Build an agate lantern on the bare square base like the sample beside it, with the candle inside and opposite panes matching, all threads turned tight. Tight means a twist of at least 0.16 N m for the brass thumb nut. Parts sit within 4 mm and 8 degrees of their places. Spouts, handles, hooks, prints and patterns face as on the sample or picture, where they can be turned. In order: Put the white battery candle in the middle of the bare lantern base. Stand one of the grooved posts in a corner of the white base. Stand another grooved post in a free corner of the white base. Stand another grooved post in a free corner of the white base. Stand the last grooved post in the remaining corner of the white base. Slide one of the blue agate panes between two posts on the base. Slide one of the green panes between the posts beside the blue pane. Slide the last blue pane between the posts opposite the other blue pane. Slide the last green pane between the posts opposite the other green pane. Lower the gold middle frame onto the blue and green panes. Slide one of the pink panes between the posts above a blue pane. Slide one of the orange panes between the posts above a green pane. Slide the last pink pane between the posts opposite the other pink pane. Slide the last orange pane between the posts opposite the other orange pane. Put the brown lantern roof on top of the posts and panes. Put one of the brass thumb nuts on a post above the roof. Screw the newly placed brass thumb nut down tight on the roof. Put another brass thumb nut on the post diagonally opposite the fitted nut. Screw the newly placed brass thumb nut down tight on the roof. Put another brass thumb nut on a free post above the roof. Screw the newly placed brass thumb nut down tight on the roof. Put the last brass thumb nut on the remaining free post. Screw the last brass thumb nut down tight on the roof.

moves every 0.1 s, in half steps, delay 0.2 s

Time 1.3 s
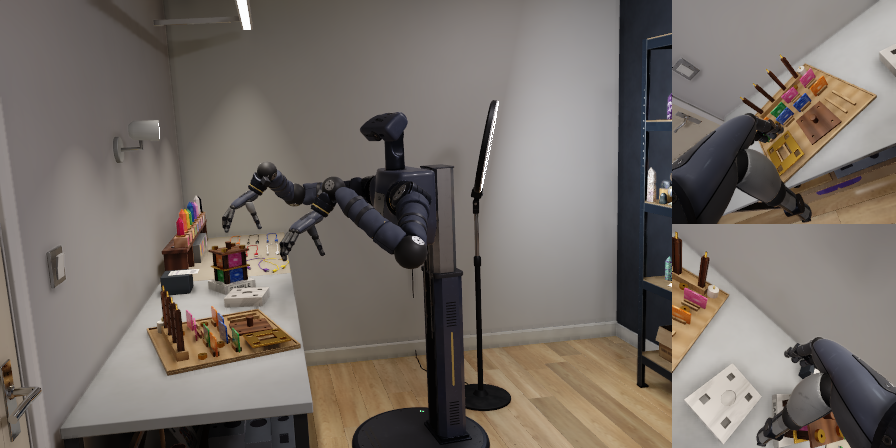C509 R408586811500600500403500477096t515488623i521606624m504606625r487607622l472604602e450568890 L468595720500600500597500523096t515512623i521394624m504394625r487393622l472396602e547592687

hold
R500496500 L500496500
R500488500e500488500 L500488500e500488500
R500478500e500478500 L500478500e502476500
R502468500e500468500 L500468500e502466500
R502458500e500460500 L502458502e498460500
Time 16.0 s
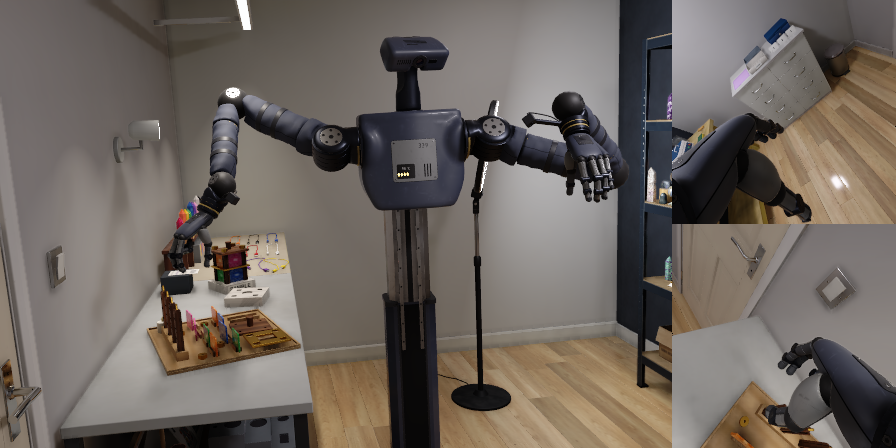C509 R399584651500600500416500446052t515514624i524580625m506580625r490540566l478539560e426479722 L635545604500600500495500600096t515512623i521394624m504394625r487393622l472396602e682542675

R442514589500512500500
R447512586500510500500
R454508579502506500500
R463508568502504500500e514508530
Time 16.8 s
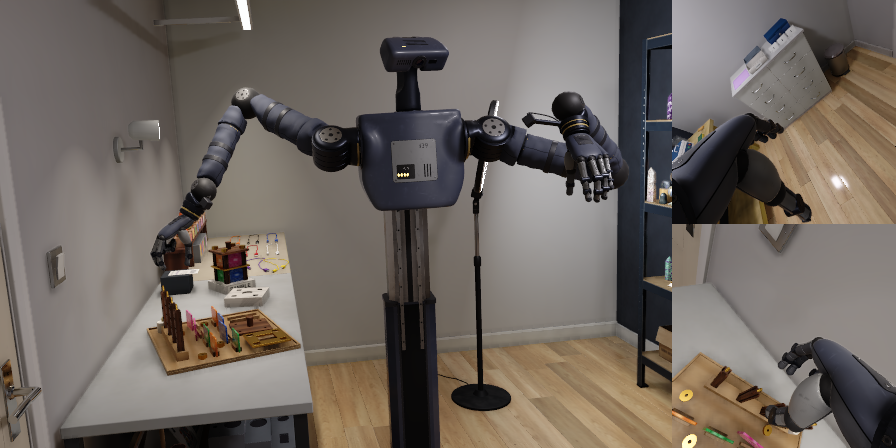C509 R379589684500600500410500457052t515514624i524580625m506580625r490540566l478539560e433480736 L635545604500600500495500600096t515512623i521394624m504394625r487393622l472396602e682542675

hold
hold
hold
Re504510513
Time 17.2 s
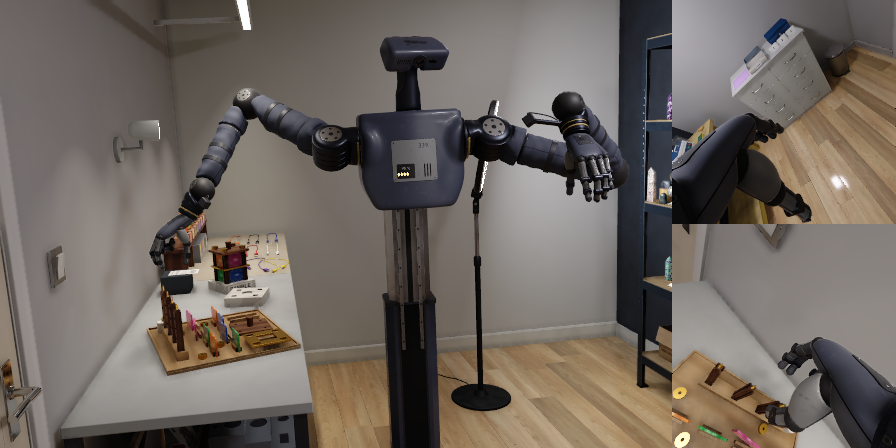C509 R378589685500600500410500457052t515514624i524580625m506580625r490540566l478539560e433480736 L635545604500600500495500600096t515512623i521394624m504394625r487393622l472396602e682542675

Re508524529
Re510530535
Re511534538
Re513542540
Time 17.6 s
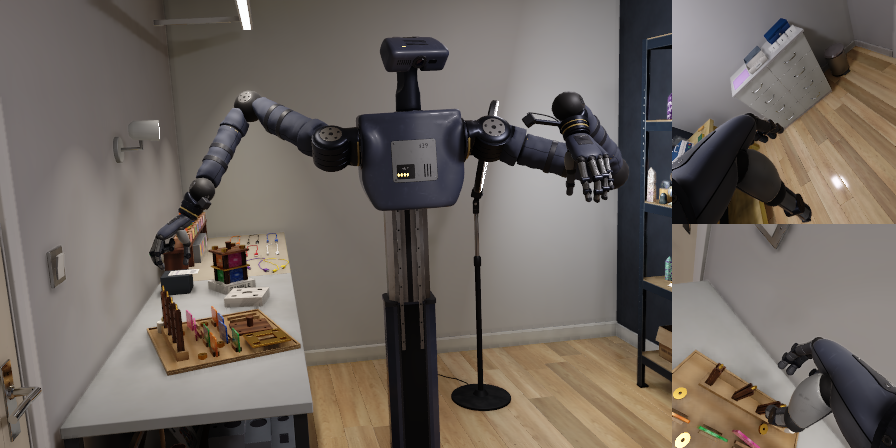C509 R378589685500600500410500457052t515514624i524580625m506580625r490540566l478539560e434484741 L635545604500600500495500600096t515512623i521394624m504394625r487393622l472396602e682542675

Re515546540
Re517556542
Re519564543
Re521572541
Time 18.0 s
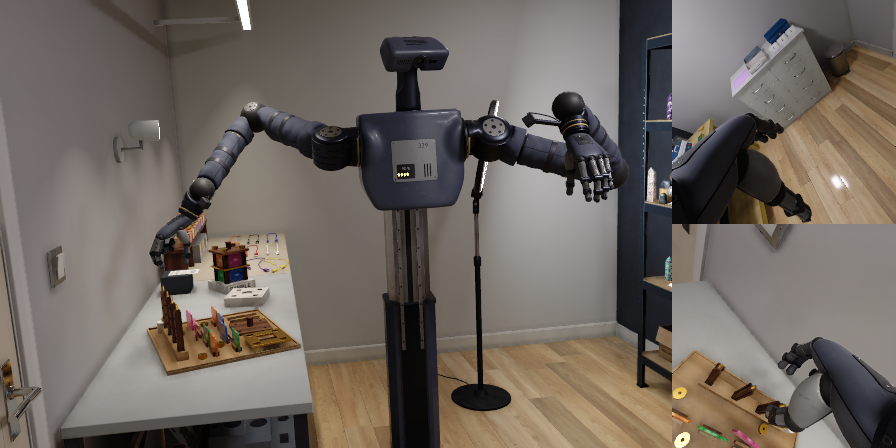C509 R378589685500600500410500457052t515514624i524580625m506580625r490540566l478539560e437494750 L635545604500600500495500600096t515512623i521394624m504394625r487393622l472396602e682542675

Re522576535
Re521570527
hold
hold
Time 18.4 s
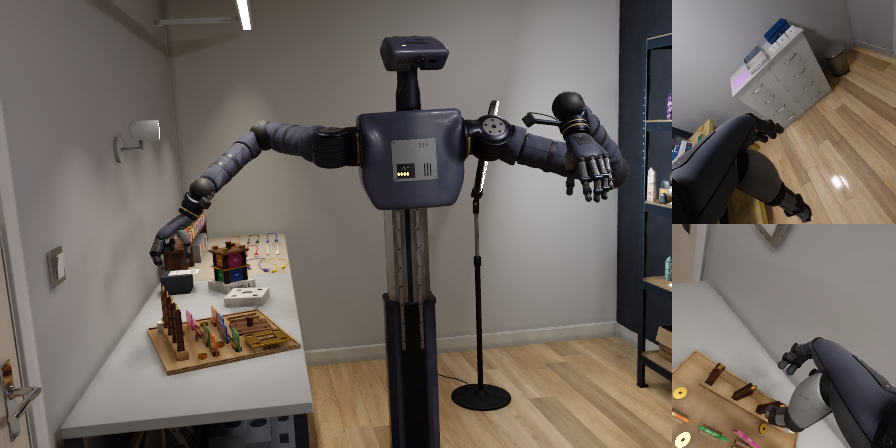C509 R378589685500600500410500457052t515514624i524580625m506580625r490540566l478539560e442510757 L635545604500600500495500600096t515512623i521394624m504394625r487393622l472396602e682542675

hold
hold
hold
R492508513
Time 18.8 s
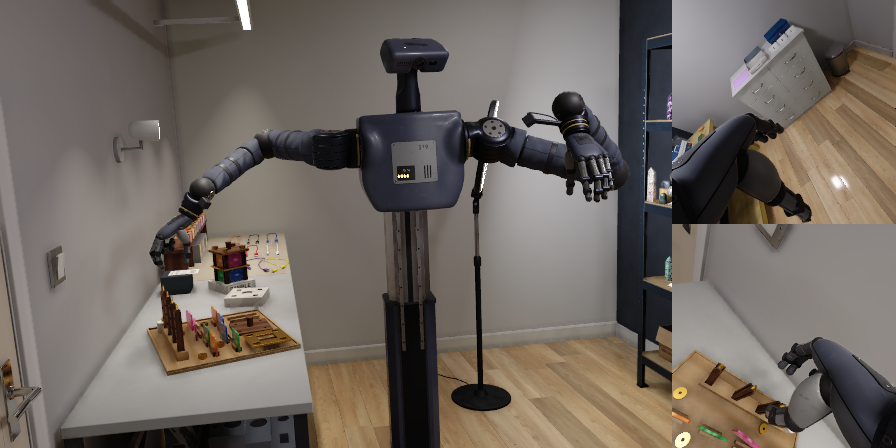C509 R378589685500600500410500457052t515514624i524580625m506580625r490540566l478539560e442511758 L635545604500600500495500600096t515512623i521394624m504394625r487393622l472396602e682543675

R484514528e502486500
R474522545500504500500e499474496
R467528556500508500500e490466487
R459536567500510500500e483456478
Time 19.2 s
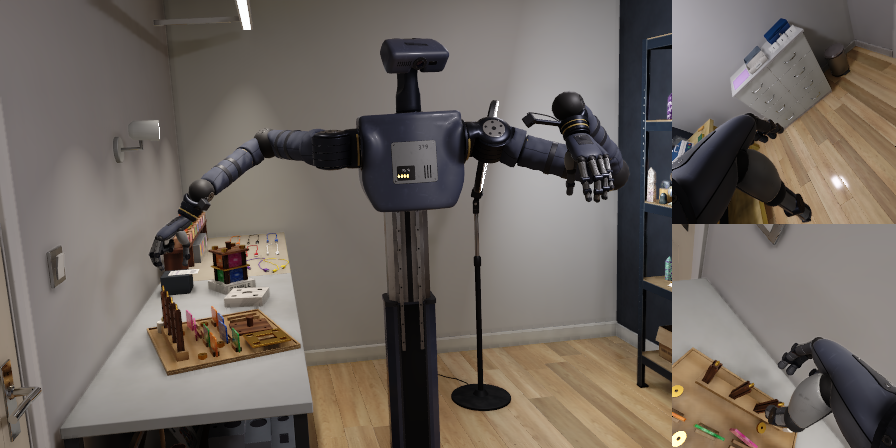C509 R376591689500600500410500457052t515514624i524580625m506580625r490540566l478539560e442508757 L635545604500600500495500600096t515512623i521394624m504394625r487393622l472396602e682543675

R456542575500512500500e474462468
R454548577500514500500e475492475
R454552575500514502500e482516486
R459560569500514502500e479536487
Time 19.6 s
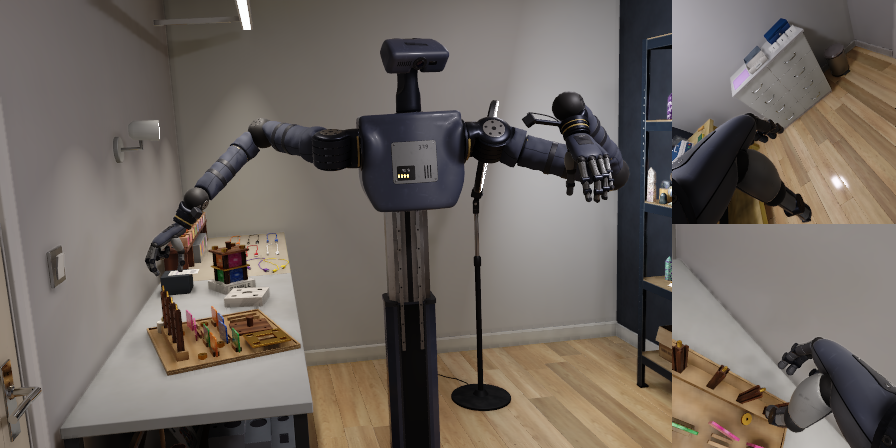C509 R367599704500600500407500465052t515513624i524580625m506580625r490540566l478539560e437502752 L635545604500600500495500600096t515512623i521394624m504394625r487393622l472396602e682543675

R463568566500514500500e479548487
R469576555500514500500e479564487
R472580543500514500500e485574490
R480576528500510500500e495576493
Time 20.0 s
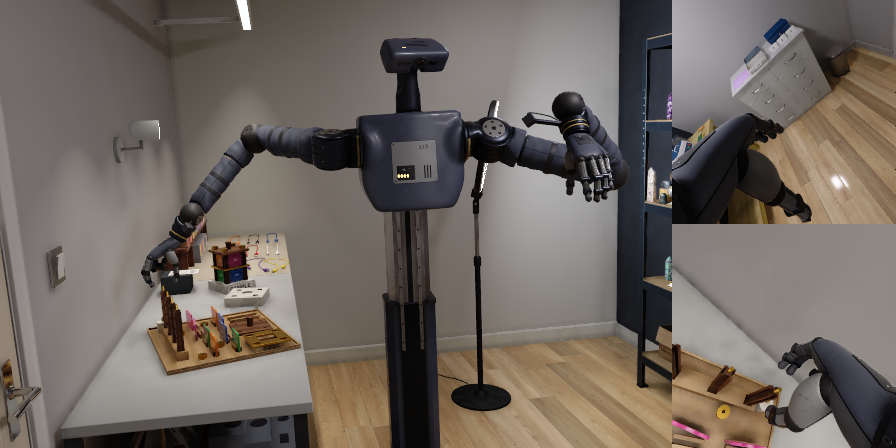C509 R358613719500600500403500475052t515513624i524580625m506580625r490540566l478539560e432511748 L635545604500600500495500600096t515512623i521394624m504394625r487393622l472396602e682543675

R490568517502506500500e493566489
R495550509
R498534504
R500516500
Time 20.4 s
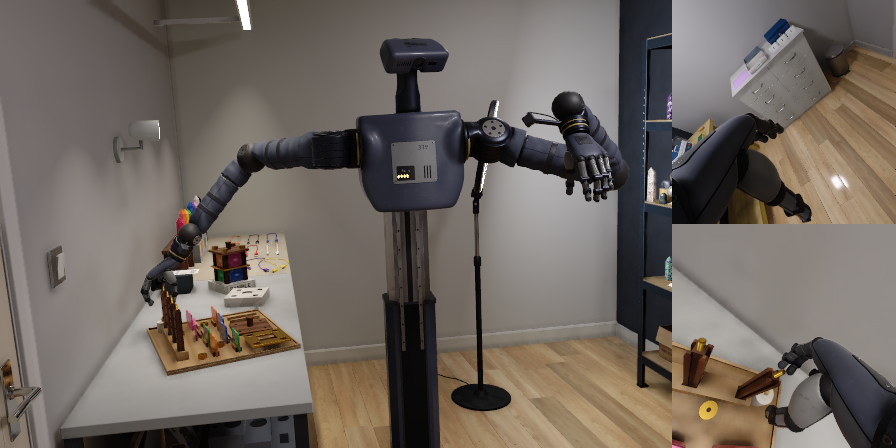C509 R354629725500600500402500481052t515513624i524580625m506580625r490540566l478539560e430524745 L635545604500600500495500600096t515512623i521394624m504394625r487393622l472396602e682542675

hold
hold
hold
hold
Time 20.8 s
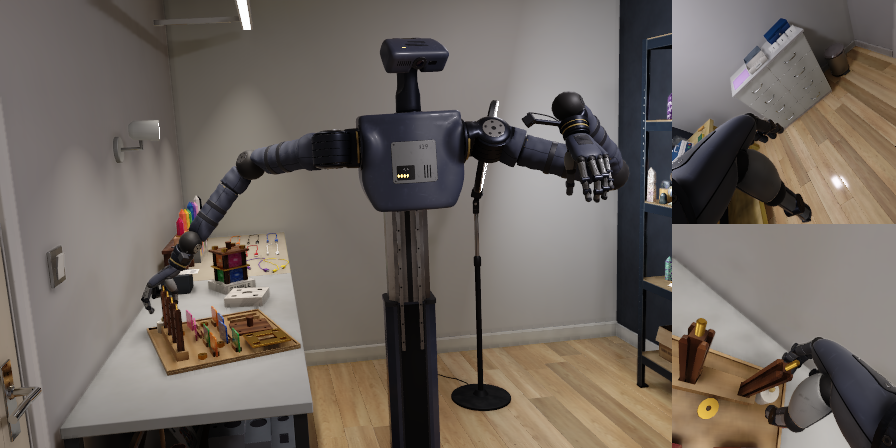C509 R354633725500600500402500481052t515513624i524580625m506580625r490540566l478539560e430526745 L635545604500600500495500600096t515512623i521394624m504394625r487393622l472396602e682542675

Re514514514
Re527532526
Re535542529
Re535546525
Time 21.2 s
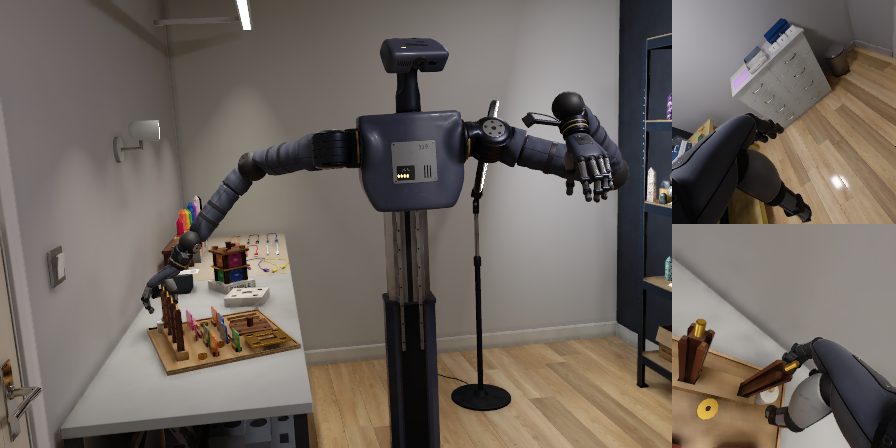C509 R354633725500600500402500481052t515513624i524580625m506580625r490540566l478539560e433530747 L635545604500600500495500600096t515512623i521394624m504394625r487393622l472396602e682543675

Re540554521
Re538560515
Re531552508
hold
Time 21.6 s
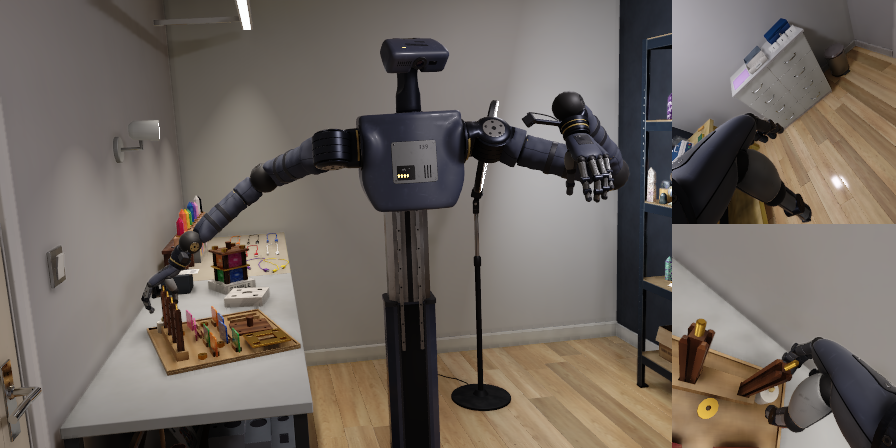C509 R354632725500600500402500481052t515513624i524580625m506580625r490540566l478539560e441541752 L635545604500600500495500600096t515512623i521394624m504394625r487393622l472396602e682542675

hold
hold
R500502502
R498512502e491498493
R494524503e484496486
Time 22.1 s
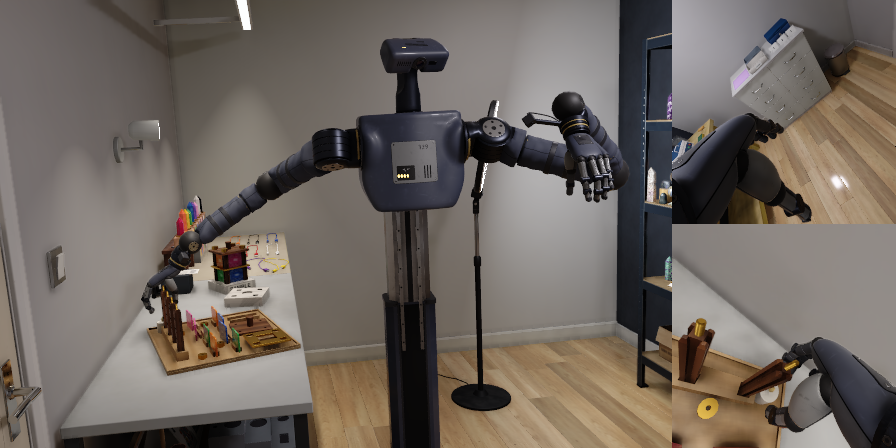C509 R354633725500600500402500481052t515513624i524580625m506580625r490540566l478539560e443544752 L635545604500600500495500600096t515512623i521394624m504394625r487393622l472396602e682543675

R494532501e476498479
R498534502e478500479
R500534500500500502500e488512482
R500532500
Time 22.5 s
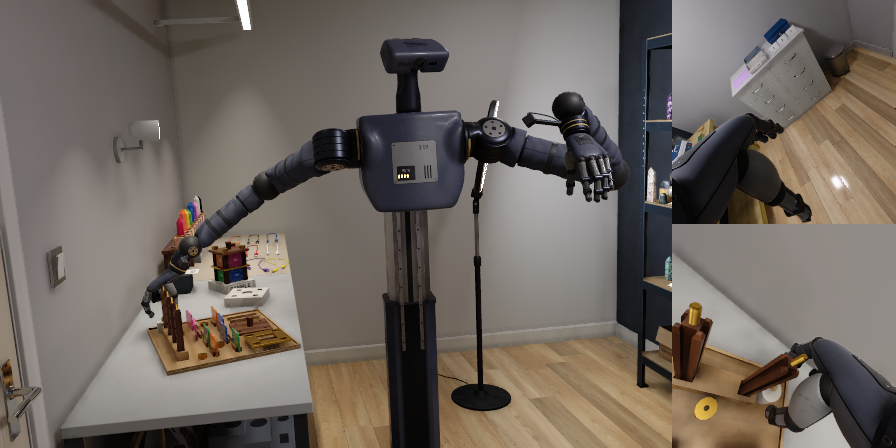C509 R353638725500600500402500481052t515513624i524580625m506580625r490540566l478539560e439544748 L635545604500600500495500600096t515512623i521394624m504394625r487393622l472396602e682542675

R500528500
R500522500
R500512500
hold
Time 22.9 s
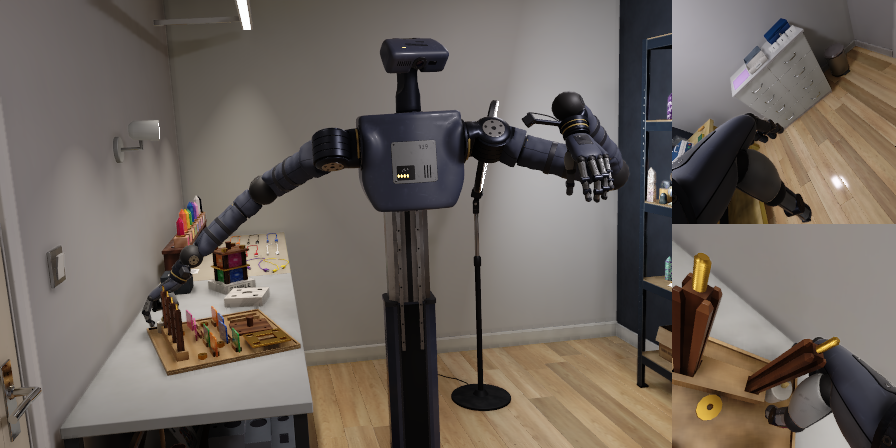C509 R353645725499600500402499481052t515513624i524580625m506580625r490540566l478539560e438548745 L635545604500600500495500600096t515512623i521394624m504394625r487393622l472396602e682543675

hold
hold
Rt500505500i500495500m500495500
hold
Rt500505500i500495500m500495500
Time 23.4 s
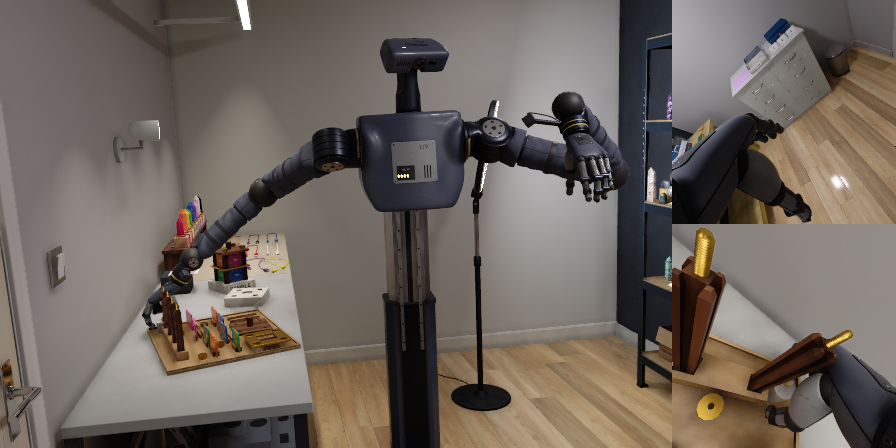C509 R353646725499600500402499481050t515514624i524580625m506579625r490540566l478539560e438549745 L635545604500600500495500600096t515512623i521394624m504394625r487393622l472396602e682542675

Rt500504500i500495500m500495500
Rt500504500i500495500m500495500
Rt500504500i500495500m500495500
Rt500504500i500495500m500495500
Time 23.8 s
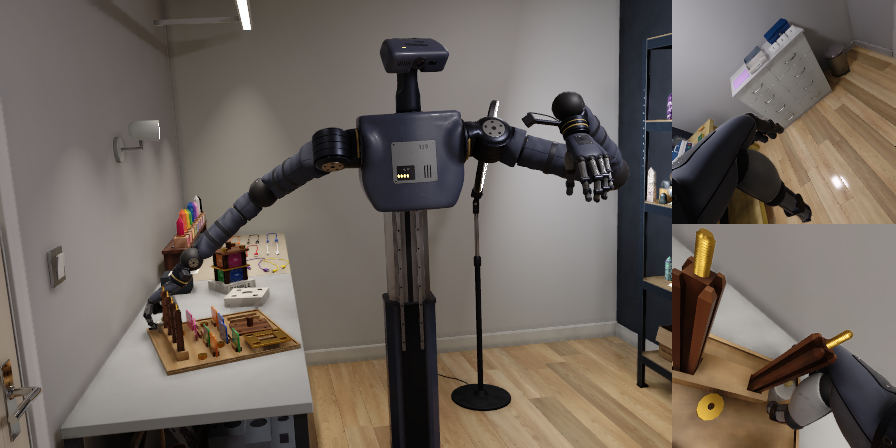C509 R353646725499600500402499481038t515520624i524573625m506572625r490540566l478539560e438549745 L635545604500600500495500600096t515512623i521394624m504394625r487393622l472396602e682542675

Rt500504500i500495500m500495500
Rt500499500i500495500m501500500
Rt500501500i500499500m500499500
Rt500507499i499498500m500497499r500500499l501500499
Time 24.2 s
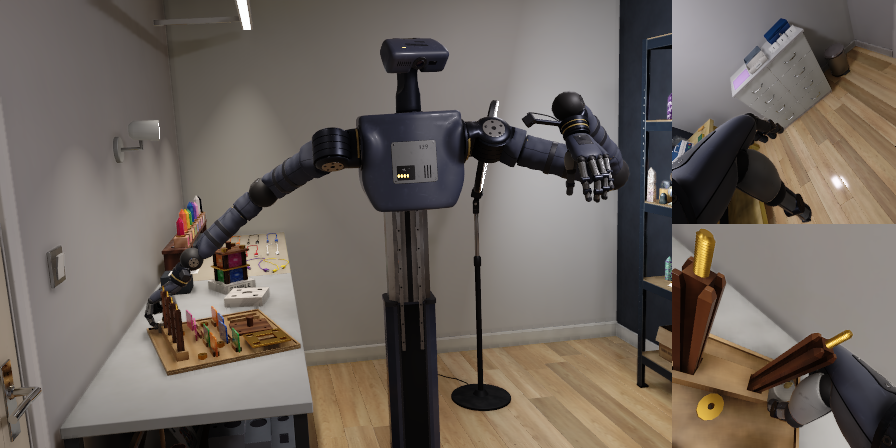C509 R353646725499600500402499481032t515521625i524568626m506569626r490540566l478539560e438549745 L635545604500600500495500600096t515512623i521394624m504394625r487393622l472396602e682542675

Rt501511498i499498499m500495498r500500497l501500497
Rt501509498
Rt501509498i500496498r500500497
Ri500496499r500500497l501500497
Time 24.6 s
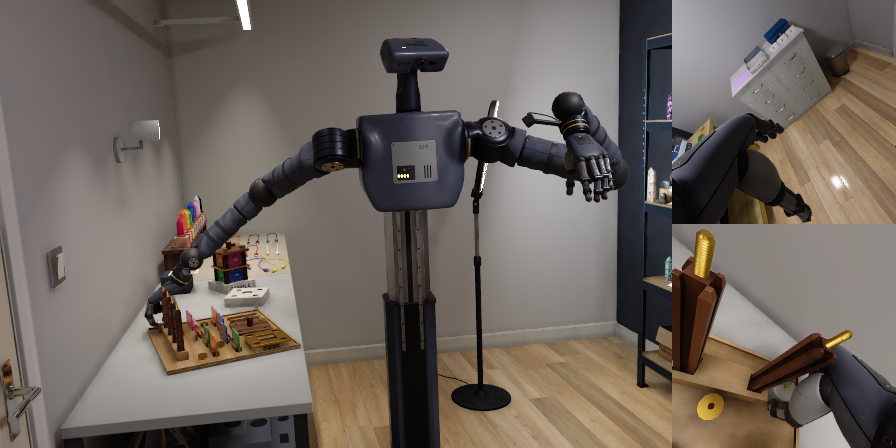C509 R353646725499600500402499481031t515522624i523568626m506569625r490540564l479539557e438549745 L635545604500600500495500600096t515512623i521394624m504394625r487393622l472396602e682543675

Rt500508499
Rr500500497
Rr500500497l500500498e508508503
Re518524504
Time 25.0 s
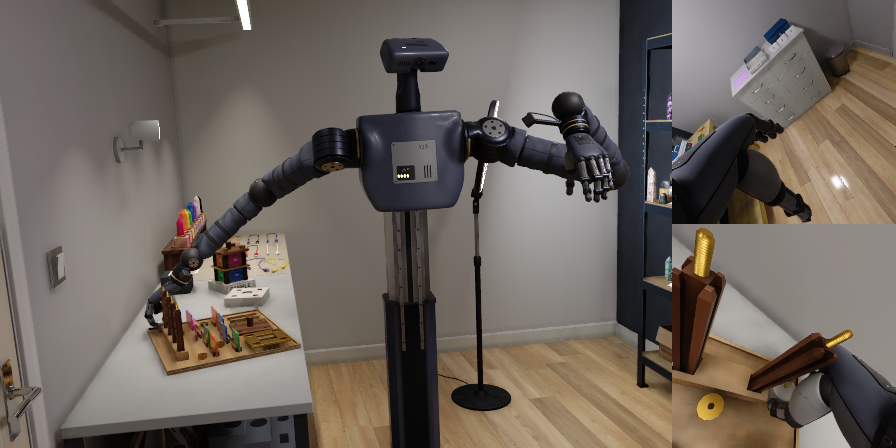C509 R353646725499600500402499481031t515522624i524567625m507569625r490540561l479539555e438549745 L635545604500600500495500600096t515512623i521394624m504394625r487393622l472396602e682543675

Re524532503
Rr500501498l500501499e522534499
Re518526498
hold
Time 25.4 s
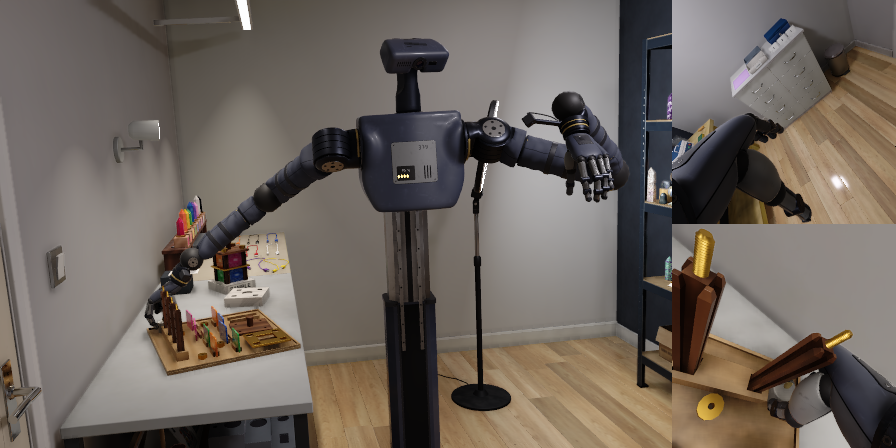C509 R353646725499600500402499481031t515522625i524567625m507569625r490540558l479539553e443555745 L635545604500600500495500600096t515512623i521394624m504394625r487393622l472396602e682543675

Rr500502499l500501499
hold
hold
R500484500e497482510
R500466500e491458521
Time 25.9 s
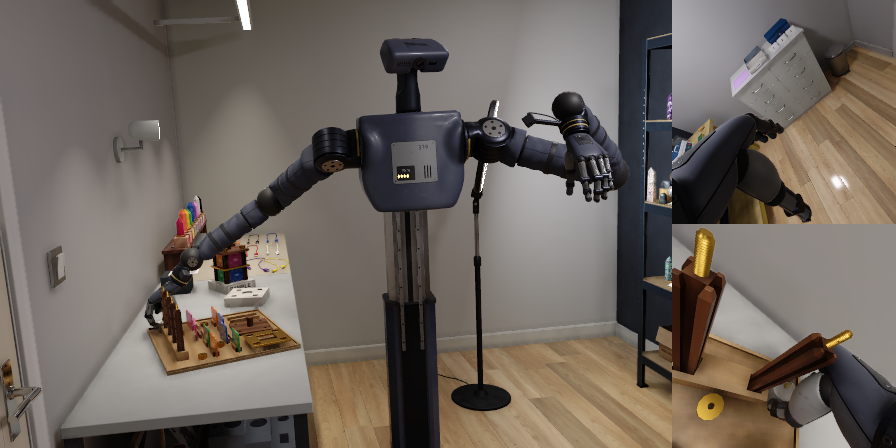C509 R353646725499600500402499481031t515522625i524567625m507569625r490542557l478541552e444556745 L635545604500600500495500600096t515512623i521394624m504394625r487393622l472396602e682543675

R500444502500502500500e486436529
R500428502498504500500e486418530
R502414500498508500500e482402528
R504406501500512498500e483392522
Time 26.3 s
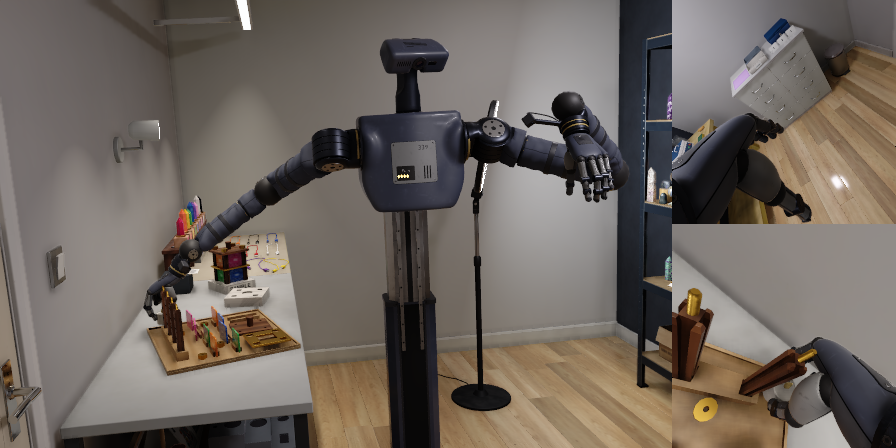C509 R353634726499600500402499483031t515522625i524567625m507569625r490542557l478541552e441543751 L635545604500600500495500600096t515512623i521394624m504394625r487393622l472396602e682543675

R504400501500512498500t500509498r499501499e486388514
R504400501500512500500t500511498i499496499m500495499l500501499e487382504
R506400503500512500500t500512498i499495499e489380493
R507404505498512500500m500494498e492382483
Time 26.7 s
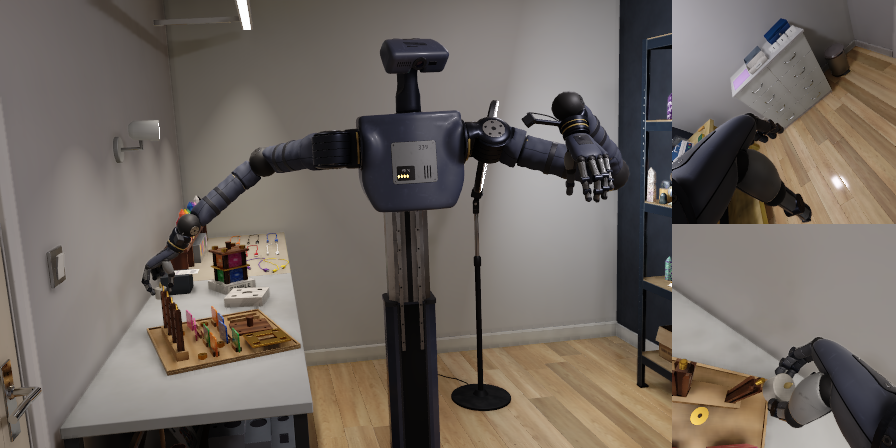C509 R354613726499600500400499491031t515522624i524567625m507569625r490543556l478541551e438519755 L635545604500600500495500600096t515512623i521394624m504394625r487393622l472396602e682543675

R513420510498510500500e497394477
R516436514e501406474
R514456514500502500500t501510498i499496499e504434480
R511474511t501508498m499495499e504460486
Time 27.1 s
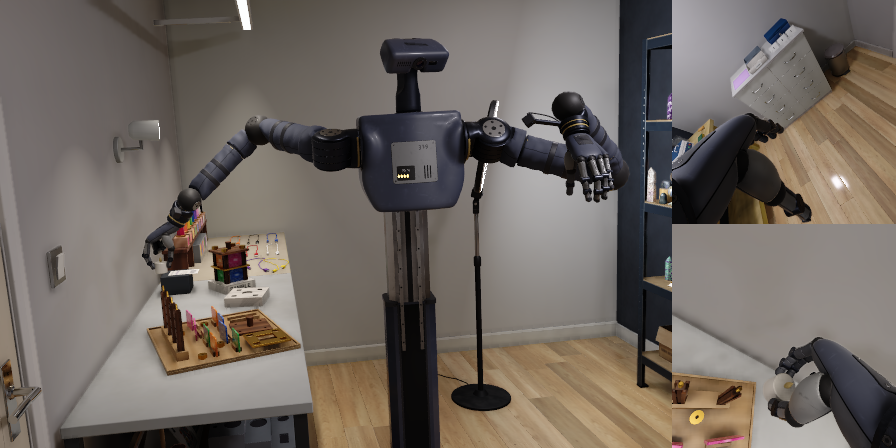C509 R356595728499600500400499498031t515523625i524567625m507569625r490543556l478542551e438495750 L635545604500600500495500600096t515512623i521394624m504394625r487393622l472396602e682543675

R507488505i500497499
R502496502
hold
hold
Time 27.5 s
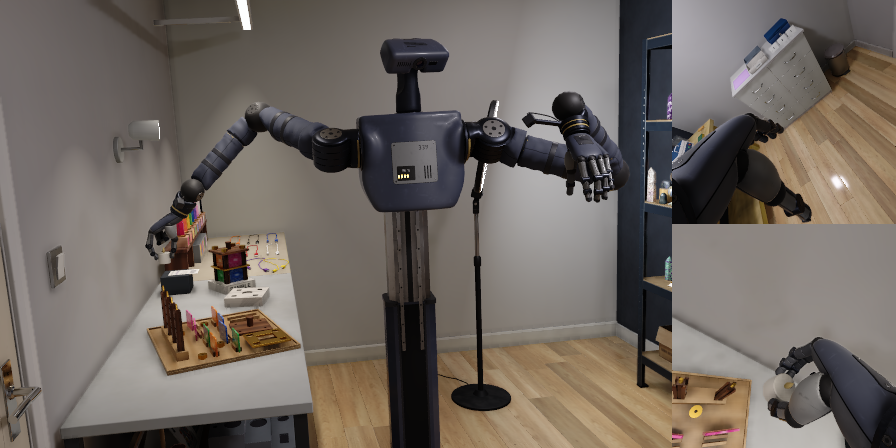C509 R358591729499600500400499498031t515522624i524568625m506569626r490543556l478542551e439490749 L635545604500600500495500600096t515512623i521394624m504394625r487393622l472396602e682543675

B501500500
B508500497
B521500491
B536499484
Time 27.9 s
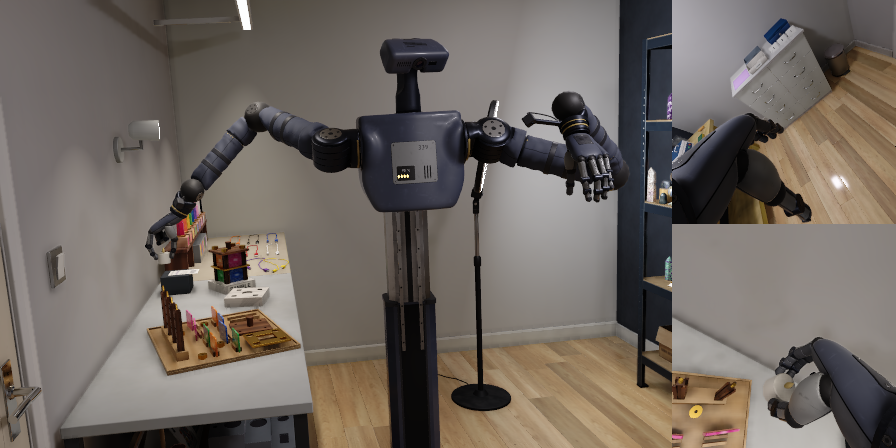C509 R358591729499600499400499499031t515522624i524568625m506569626r490543556l478542551e439490748 L635545603500600500495500600096t515512623i521394624m504394625r487393622l472396602e681543673

B548499479
B555499478
R499500492 B558499477
B556499476
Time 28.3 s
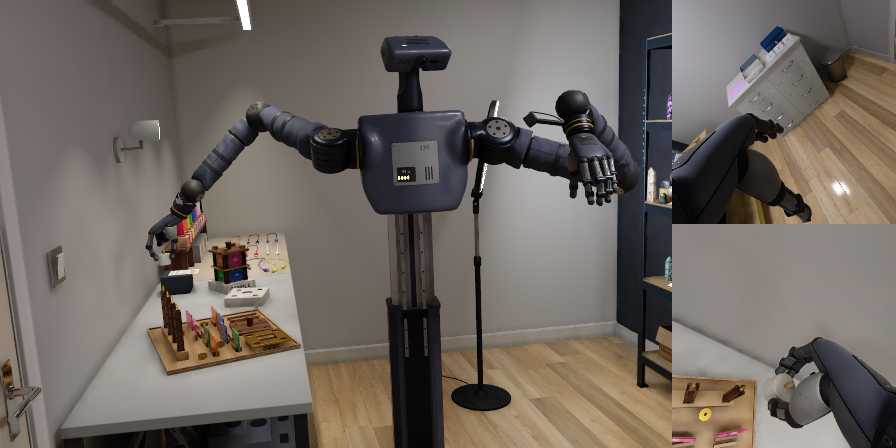C509 R360591720499600500400499504031t515522624i524568625m506569626r490543556l478542551e441490735 L629545578500600500501500600096t515512623i521394624m504394625r487393622l472396602e679543646

B549499479
B539499483
R501500506 B526500489
R501500504 B512500496
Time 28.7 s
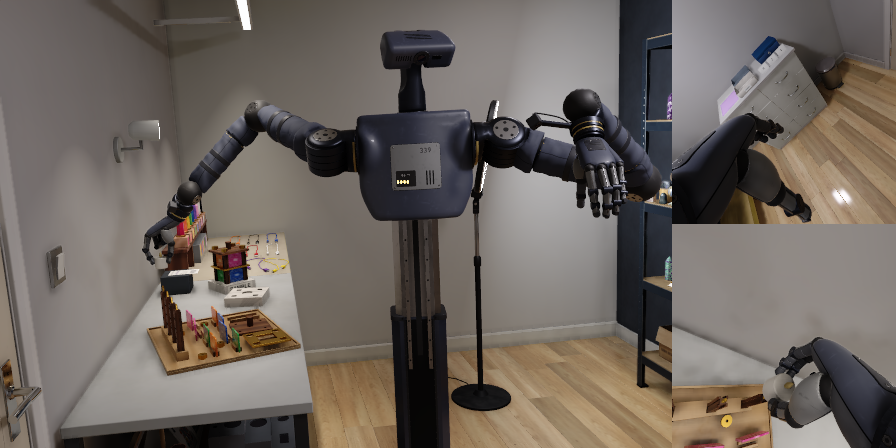C509 R361591710499600500401499511031t515522624i524568625m506569626r490543556l478542551e443490720 L620546551500600501508499600096t515512623i521394624m504394625r487393622l472396602e675543616

hold
hold
hold
hold
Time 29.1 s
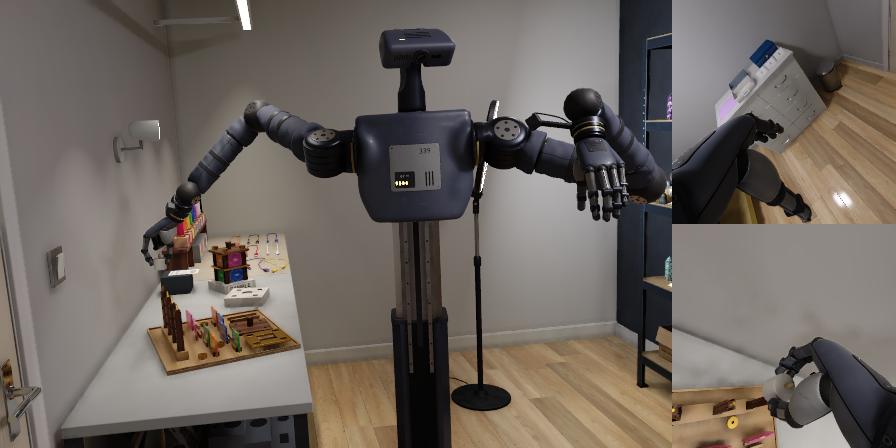C509 R361591709499600500401499512031t515522624i524568625m506569626r490543556l478542551e444490718 L619545548500600500508500600096t515512623i521394624m504394625r487393622l472396602e674543612

hold
hold
hold
hold
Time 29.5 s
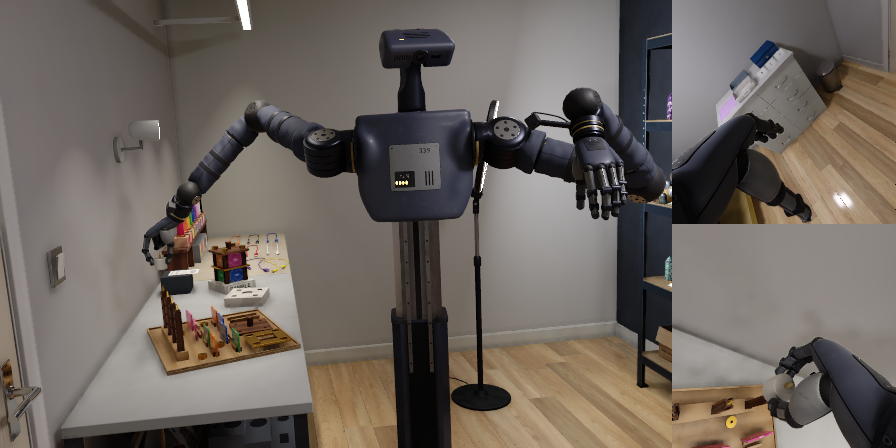C509 R361591709499600500401499512031t515522624i524568625m506569626r490543556l478542551e444490718 L619546548500600500508500600096t515512623i521394624m504394625r487393622l472396602e674543612

hold
R500500498
R499500494 B500500499
R499500492 L499502496 B500500497
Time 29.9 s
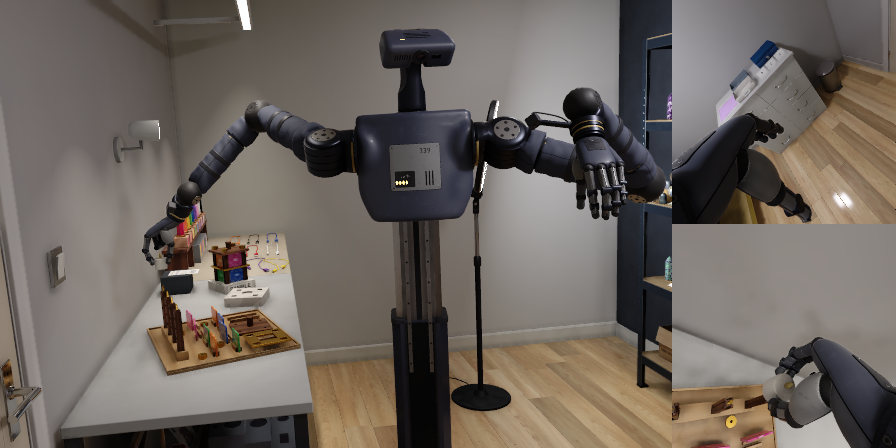C509 R361591709499600500401499512031t515522624i524568625m506569626r490543556l478542551e444490718 L619545548500600500509500600096t515512623i521394624m504394625r487393622l472396602e674543612

R499500494 L496500498 B500500496
R499500496500498500500 L496500499 B500500495
R497500494 L496500499500502500500 B500500494
R497498490500498500500 L496500498 B500500493
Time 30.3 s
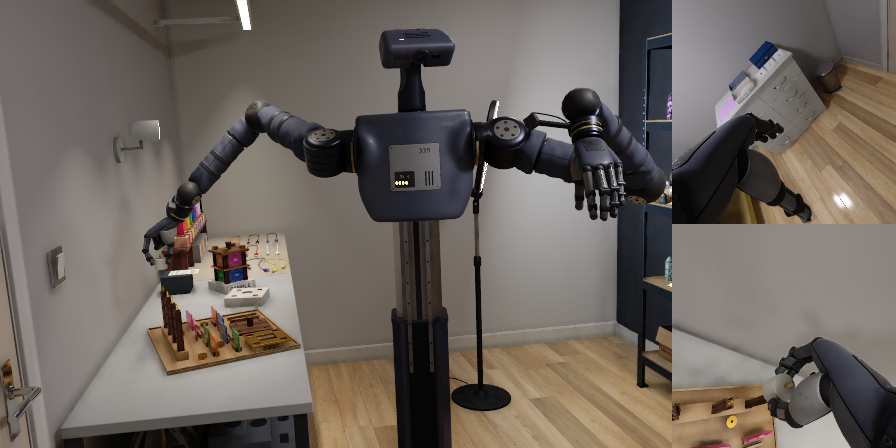C509 R361592710499600500401499512031t515522624i524568625m506569626r490543556l478542551e444490719 L617546547500600500509500600096t515512623i521394624m504394625r487393622l472396602e673543610

R498500484 L496500498 B500500492
R496500481500498500500 L496500498 B500500491
R497500479500496500500 L496498498 B500500490
R495500477500496500500t499508498i499496499m501495498 L496498498500502500500 B500500490
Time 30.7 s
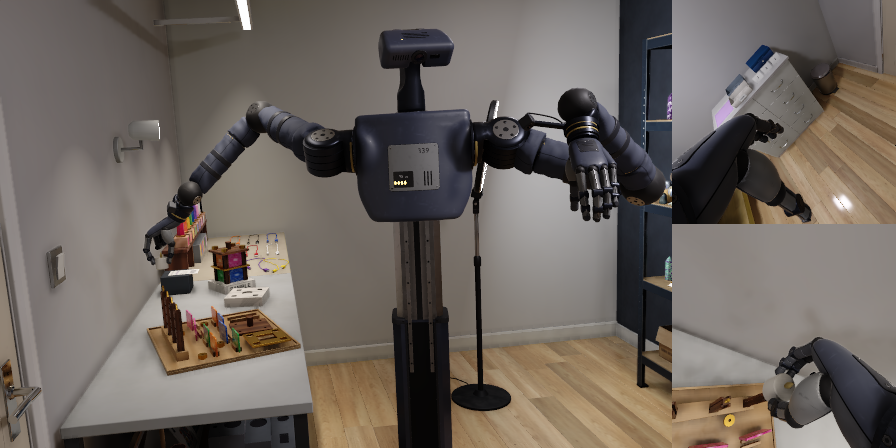C509 R361592711499600500401499513031t515522624i524568625m506569626r490543556l478542551e444491721 L613546545500600500513500599096t515512623i521394624m504394625r487393622l472396602e671543606

R493500475500496500500 L496500499 B500500489
R493500473500496500500 L496500499 B500500488
R496498471500496500500 L496500498 B500500486
R494500467500494500500 L496500498 B500500486
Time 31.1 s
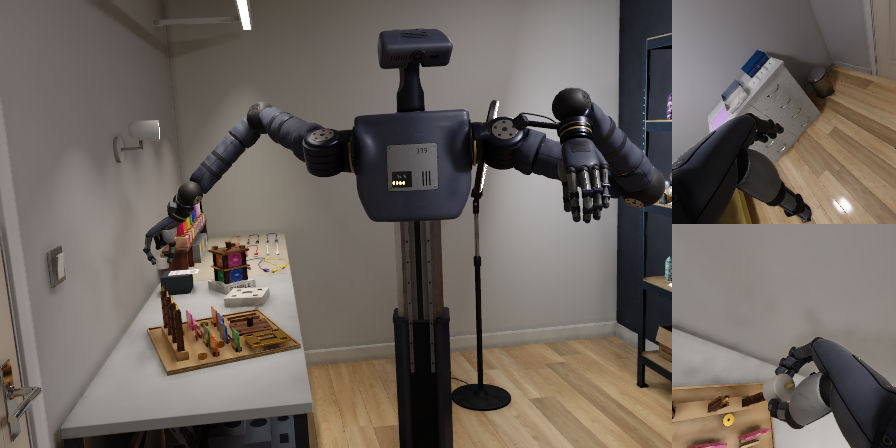C509 R361592712499600500401499513031t514522624i524567625m507569625r490543556l478542551e445491724 L608545543500600500517500599096t515512623i521394624m504394625r487393622l472396602e668543601

R492500465500494500500 L496500498500502500500 B500500485
R491500463500494500500 L496500498 B500500484
R491500463500494500500t501509499i499497500 L496500498 B500500483
R491500459500494500500e490510497 B500500483
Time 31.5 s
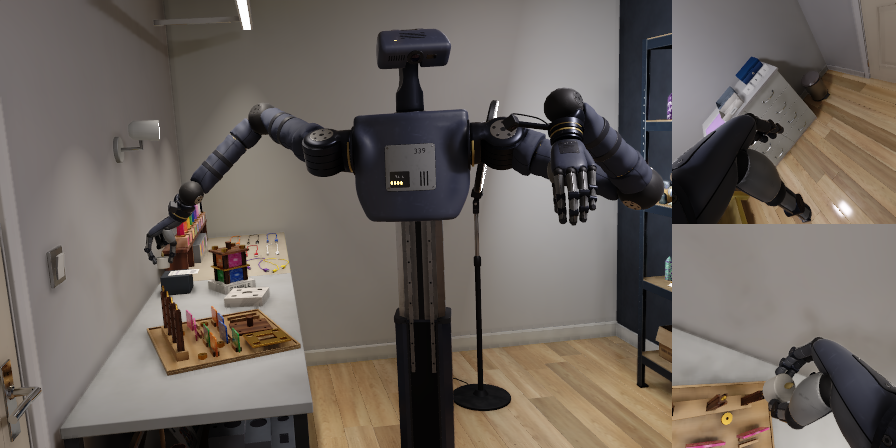C509 R362592713499600500401499514031t514522624i524567625m507569625r490543556l478542551e445492727 L601546539500600500523500597096t515512623i521394624m504394625r487393622l472396602e664544595

R492500455500494500500e490510497 L498500500 B500500482
R490498454500492500500e487510494 L498500500 B500500481
R488498454500492500500e485508492 L496500499500502500500 B500500480
R488500450498492500500e483506490 B500500480
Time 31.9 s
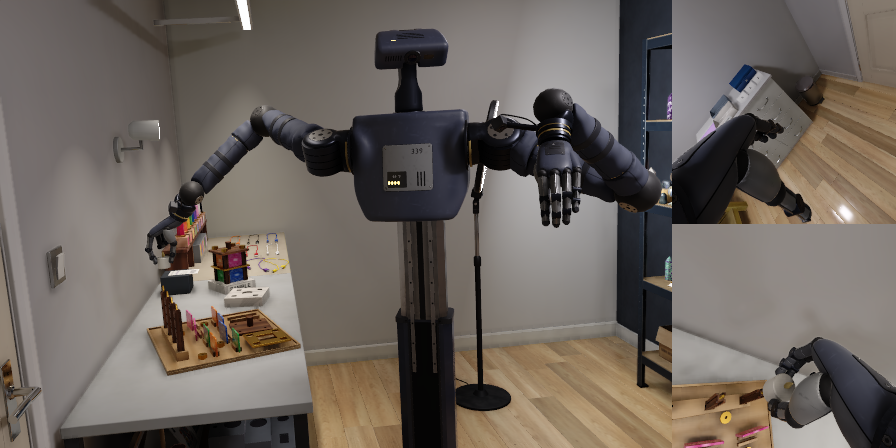C509 R362591714499600500401499514031t515522624i523567626m507569625r490543556l478542551e446494732 L594545537500600500528500596096t515512623i521394624m504394625r487393622l472396602e659544588

R489500446498492500500 L496500499 B500500479
R489500446500492500500 B500500479
R489500444500492500500 L498500498 B500500478
R487500444500492500500 B500500478
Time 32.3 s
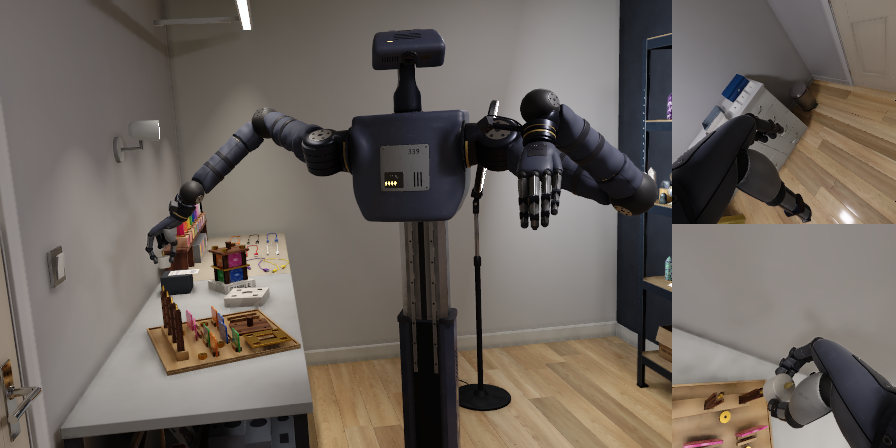C509 R362591714499600500401500514031t515522624i523567626m507569625r490543556l478542551e446495736 L584545534500600500535500594096t515512623i521394624m504394625r487393622l472396602e653544581

R487500444500492502500 L498500500 B500500477
R487500442500490500500 B500500477
R485500440500490500500e477514489 L498500500 B500500476
R486500438500490500500t502509499m499496499 B500500476
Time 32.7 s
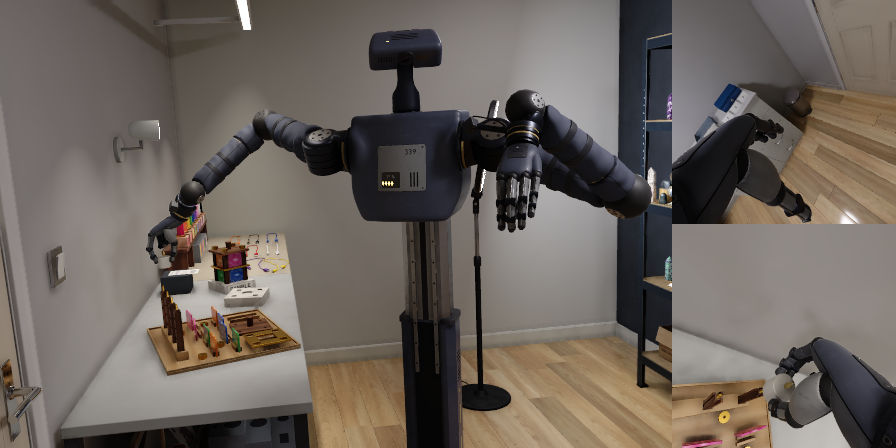C509 R362591715499600500401499515031t515522624i523567626m507569625r490543556l478542551e446496740 L574546532500600500541500591096t515512623i521394624m504394625r487393622l472396602e647544573

R486498438500490500500 L498500500500502500500 B500500476
R486500436500490500500 B500500476
R486500436500492500500 B500500476
R486500436500492500500e475516487 B500500475
